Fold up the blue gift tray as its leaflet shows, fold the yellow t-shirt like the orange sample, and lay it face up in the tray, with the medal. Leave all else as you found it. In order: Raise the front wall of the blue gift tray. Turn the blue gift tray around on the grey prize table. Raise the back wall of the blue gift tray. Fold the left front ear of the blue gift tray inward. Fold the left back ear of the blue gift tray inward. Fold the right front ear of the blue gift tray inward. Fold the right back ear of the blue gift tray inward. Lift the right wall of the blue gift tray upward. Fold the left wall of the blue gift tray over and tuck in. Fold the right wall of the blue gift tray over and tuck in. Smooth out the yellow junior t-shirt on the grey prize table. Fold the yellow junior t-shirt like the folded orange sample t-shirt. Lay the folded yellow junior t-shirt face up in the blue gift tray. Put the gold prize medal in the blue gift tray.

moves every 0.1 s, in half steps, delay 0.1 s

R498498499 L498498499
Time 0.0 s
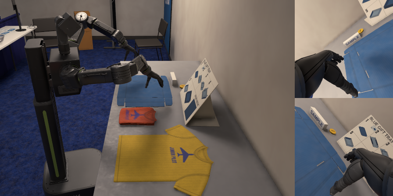C528 R509672624500600500596500527081t513490603i518589604m503590605r489590602l476588586e466619544 L469658710500600500404500472081t513510603i518411604m503410605r489410602l476412586e379591731

B499504498
B497513492
B494526483
B491539475
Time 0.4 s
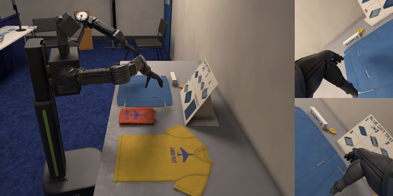C528 R508673624499600500597500526081t513490603i518589604m503590605r489590602l476588586e464619545 L470657710499600500403500474081t513510603i518411604m503410605r489410602l476412586e379591733

B488549469
B487556465
B487561462
B487562461
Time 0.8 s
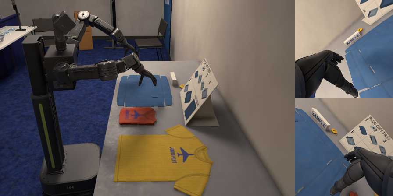C528 R496672631500600500599500515081t513490603i518589604m503590605r489590602l476588586e443619558 L467657722500600500401500485081t513510603i518411604m503410605r489410602l476412586e381591754

B487560462
B488555465
B489547470
B492536477
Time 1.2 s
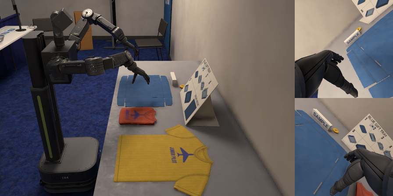C528 R487672639500600500600500506081t513490603i518589604m503590605r489590602l476588586e429619568 L467658732500600500400500494081t513510603i518411604m503410605r489410602l476412586e383591769

B494524485
B497511493
hold
hold
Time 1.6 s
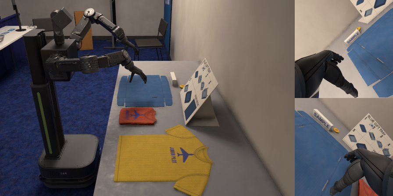C528 R483672641500600500600500502081t513490603i518589604m503590605r489590602l476588586e421619575 L467657735500600500400500498081t513510603i518411604m503410605r489410602l476412586e386590778

hold
hold
hold
hold
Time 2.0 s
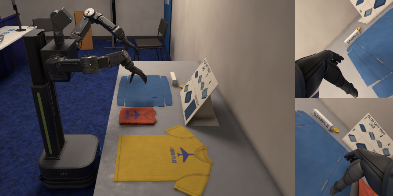C528 R483672641500600500600500502081t513490603i518589604m503590605r489590602l476588586e421619575 L467657735500600500400500498081t513510603i518411604m503410605r489410602l476412586e385591778

hold
hold
Ri499500500m500496500r500499500
Ri498500500m500476497r500485501l500495502
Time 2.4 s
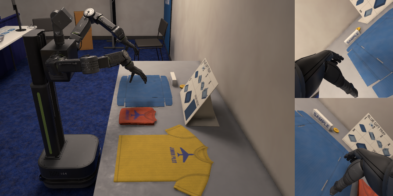C528 R483672641500600500600500502081t513490603i518589604m503589605r489590602l476588586e421619575 L467657735500600500400500498081t513510603i518411604m503410605r489410602l476412586e385591778

Ri496500500m501455480r501459492l503472506
Ri496500500m502456466r502448467l506450491
Rm501474463r502463457l506453467
Rm501491476l501475462
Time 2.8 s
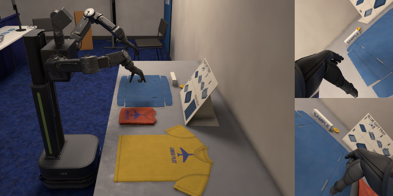C528 R483672641500600500600500502062t513490603i513588604m505539573r491535573l481537577e421619575 L467657735500600500400500498081t513510603i518411604m503410605r489410602l476412586e385591778

Rr501498486l501495476
Rr500499494l501501490
R497500500t500502501i500498501r500500495 L498500499
R486504507500500497500t500507501i500493499 L504510485500510500500
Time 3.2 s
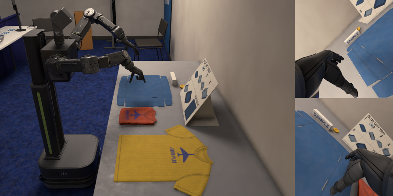C528 R483672641500600500600500502060t513489603i513588604m505537563r492533558l482532552e421619575 L467657735500600500400500498081t513510603i518411604m503410605r489410602l476412586e385591778

R476512516t500510499i500488494l500500499 L514524470500520500500
R466516522501500496500t500512494i500488489 L520534460500528500500
R464520525501500496500i500489488 L523538454500530500500
R463518526499500494500i500490492 L523538454498532499500e547526490
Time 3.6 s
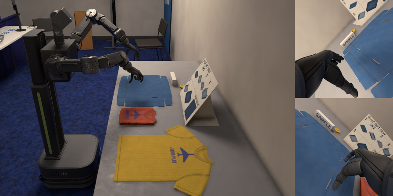C528 R479675644502600500600498502034t516507603i513571595m505537563r492534555l482533550e421620575 L470663729499600500401499512081t513510603i518411604m503410605r489410602l476412586e391592776

R463518526499500494500i501491496 L523538454498532499500e548538496
R463518526499500494500t499496489i500497499e507496514 L523536457498532499500e546538494
R463520526501500496500t499500488i500497500e507486516 L524536455498532499500e547534487
R463520526501500496500t500508491e509486520 L523536454500532497500
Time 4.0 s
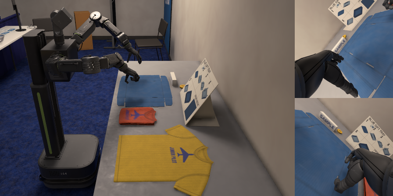C528 R474678648505600500600495502032t513506597i513564591m505537563r492534555l482533550e422620577 L474668722499600500404499528081t513510603i518411604m503410605r489410602l476412586e397596775

R463518526501500496500t501511495e509482523 L523538454500532497500
R461518525501500496500t500504500i501494499m500500499l500500499e510480526 L523538454498532499500
R461518525499500494500t500499500i500499500m500500499l500501500e511484527 L523538454498530499500
R464518525t500501499i500499500l500501500e511482530 L523538454498530499500
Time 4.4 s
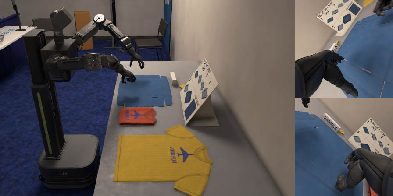C528 R467681653508600500600492502021t513514592i514559591m505537562r492534555l482533550e424617581 L478675714499600500411499546081t513510603i518411604m503410605r489410602l476412586e405601771

R464520525499498494500t501509497i501494498m500500499r500500499l500500499e512480536 L523538454498530499500
R464520525t500504499i500502500m500500501r500500501l500499500e511474540 L523538454498532499500
R463520526501500496500m500500501r500500501e513474544 L524538455498532499500
R463520526501500496500l500500501e513484544 L524536455500532497500e543546470
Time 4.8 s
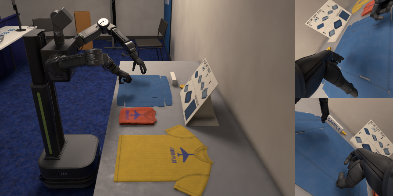C528 R461686658512599500599488502017t514518590i514560591m505537562r492534556l482532550e426612588 L483683705499600500423500564081t513510603i518411604m503410605r489410602l476412586e414610767

R464518525499500494500e513488544 L519532461500526500500e537530465
R473512517e509492533 L512520473500518500500e524514471
hold
R493500502
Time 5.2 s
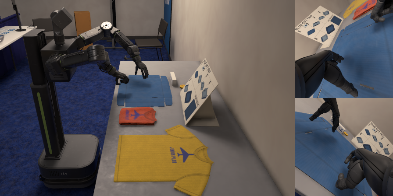C528 R456688661514599500599486502019t513517590i514562591m505537562r492534556l482533550e427610594 L486687701499600500431499573081t513510603i518411604m503410605r489410602l476412586e419613762

L498498499500500497500
hold
hold
hold
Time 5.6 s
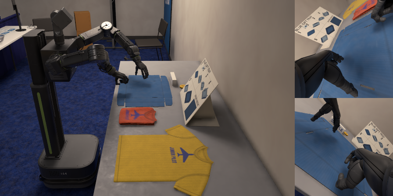C528 R456688661514599500599486502019t513517590i514562591m505537562r492534556l482533550e428610595 L486687700500600500432500573081t513510603i518411604m503410605r489410602l476412586e419613762

hold
L496498499
R496498499
L496498499
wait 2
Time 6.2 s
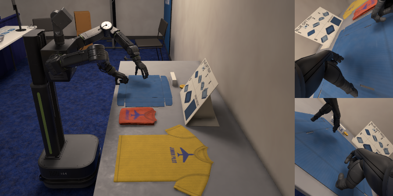C528 R456688661514599500599486502019t513517590i514562591m505537562r492534556l482533550e428610595 L486687700500600500431500573081t513510603i518411604m503410605r489410602l476412586e419613762

L495472503500498500500
L491446508500494500500
L490424512500492500500
L488424514499492502500
L492446509
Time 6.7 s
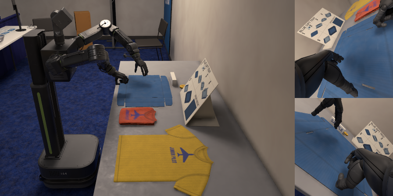C528 R456688661514599500599486502019t513517590i514562591m505537562r492534556l482533550e428610595 L485680702500600500430500571081t513510603i518411604m503410605r489410602l476412586e416609763

hold
hold
hold
hold
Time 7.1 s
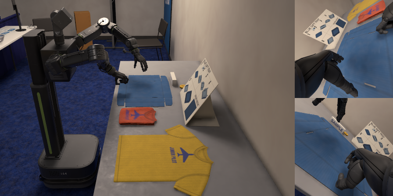C528 R456688661514599500599486502019t513517590i514562591m505537562r492534556l482533550e427610595 L484674703500600499428500569081t513510603i518411604m503410605r489410602l476412586e414606765

hold
L497496503500498500500
L498492512498496499500
L498486524495492496500e484488513
L498478540491486492500e472480521
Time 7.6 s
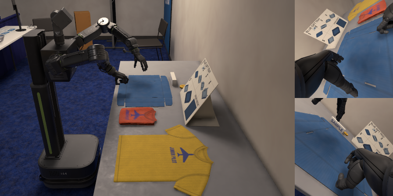C528 R456688661514599500599486502019t513517590i514562591m505537562r492534556l482533550e428610595 L485673705500600498427501568081t513510603i518411604m503410605r489410602l476412586e413606766

L495470556486480491500e460476532
L492464572479474491500e446478543
L488458583475470490500e434480552
L483454592467466486500e420484558
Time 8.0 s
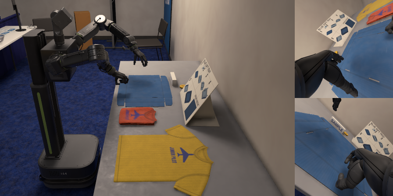C528 R456688661514599500599486502019t513517590i514562591m505537562r492534556l482533550e428610595 L484668714506599490420511558081t513510603i518411604m503410605r489410602l476412586e407602771

L474452600459460487500e408492567
L465456611445450488500e395508574
L457472623430438497500e384534580
L451500628413428508500e381568583
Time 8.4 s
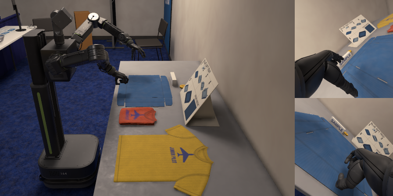C528 R456688661514599500599486502019t513517590i514562591m505537562r492534556l482533550e428610594 L479659734522590463408532524081t513510603i518411604m503410605r489410602l476412586e385602786

L448532618395424520500
L446560593380426528500
L448582556368432533500
L456592513365444534500
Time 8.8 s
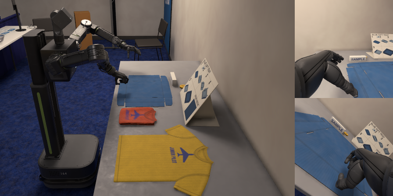C528 R456688662514599500599486502019t513517590i514562591m505537562r492534556l482533550e428610594 L472664750535561429407519470081t513510603i518411604m503410605r489410602l476412586e370615796

L474590475390468526500
L497576453437496513500
L519560440486520498500
L533544423516536487500e556594476
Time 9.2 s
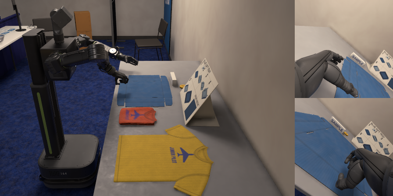C528 R456688662514599500599486502019t513517590i514562591m505537562r492534556l482533550e428609595 L470679745542518411412484456081t513510603i518411604m503410605r489410602l476412586e363650798

L538536407531546482500e576576472
L541528388538552479500e592562465
L540516374543558476500e608540457
L534508365547562472500e619518451
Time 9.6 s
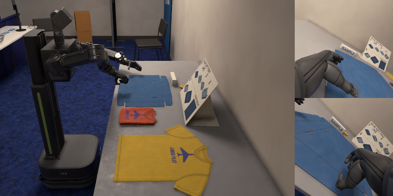C528 R456688661514599500599486502019t513517590i514562591m505537562r492534556l482533550e428610594 L476685726517532407402501483081t513510603i518411604m503410605r489410602l476412586e378663792

L532500365552564468500e622498448
L526494371555564465500e623476443
L523488384559564463500e617458441
L519484402562562463500e610440440
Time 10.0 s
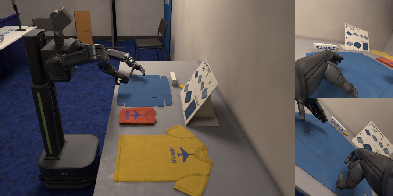C528 R456688661514599500599486502019t513517590i514562591m505537562r492534556l482533550e428610595 L481686703491559419405519524081t513510603i518411604m503410605r489410602l476412586e398661783

L518480422565558463500e598428441
L519478440563552464500e584422443
R498498499 L520474457562548466500e574414442
L520470473560542469500e562412445
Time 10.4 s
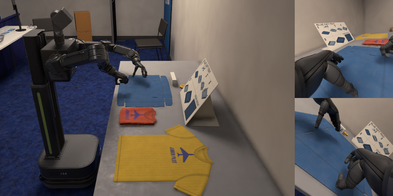C528 R456688661514599500599486502019t513517590i514562591m505537562r492534556l482533550e428610595 L483684693484583447421522558081t513510603i518411604m503410605r489410602l476412586e411652775

Re500502500 L521468487556536471500e548416449
L521466497551530473500e534422456
L520466504545526477500e525430461
L518468507539520481500e518440466
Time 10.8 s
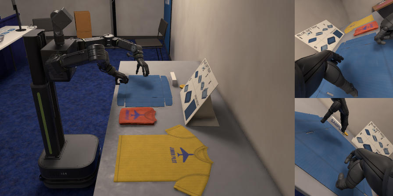C528 R456688661514599500599486502019t513517590i514562591m505537562r492534556l482533550e427610595 L488680692492598480440511579081t513510603i518411604m503410605r489410602l476412586e420637767

L515472507531514484500e513452472
L511478506523510488500
L506484505514506493500
hold
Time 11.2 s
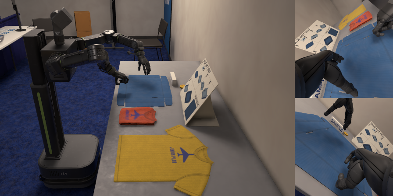C528 R456688661514599500599486502019t513517590i514562591m505537562r492534556l482533550e427610595 L491675694499600498447501585081t513510603i518411604m503410605r489410602l476412586e422628762

hold
hold
R491506505e504498511 L497516495
R484512510e506496524 L496532492
R479516513e508494530 L498544490
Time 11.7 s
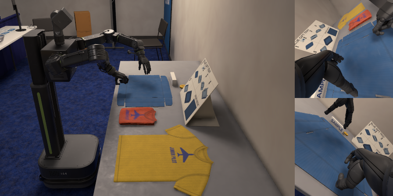C528 R456688661514599500599486502019t513517590i514562591m505537562r492534556l482533550e428610595 L491675694500600500448500585081t513510603i518411604m503410605r489410602l476412586e423627761

R477518515e509494533 L498546493
R476518514e507494535 L498548493
R476520514e506496536 L496548492
R481522510e506498534 L498546490501500498500
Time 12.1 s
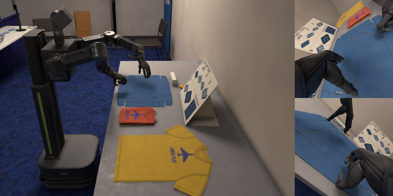C528 R452692664514599500599486502019t513517590i514562591m505537562r492534556l482533550e429608602 L491685693500600500448500585081t513510603i518411604m503410605r489410602l476412586e424632760

R489526507e507502529 L498546490
R495528503e508510522 L498546490
R497530500e510518513 L498546490
R497520500e508516506 L498530493500500500500
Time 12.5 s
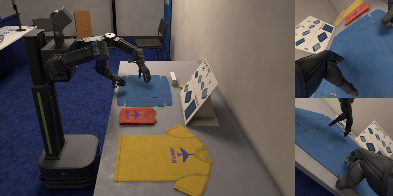C528 R450696666514599500599486502019t513517590i514562591m505537562r492534556l482533550e430609606 L491692691500600500448500585081t513510603i518411604m503410605r489410602l476412586e425634759

Re503508503
R497502497
hold
hold
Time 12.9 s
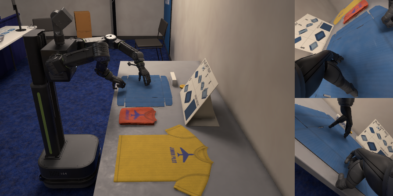C528 R450699666514599500599486502019t513517590i514562591m505537562r492534556l482533550e431611607 L491696690500600500448500585081t513510603i518411604m503410605r489410602l476412586e425636758

L498500499
L498504499
L498508499
L497510500
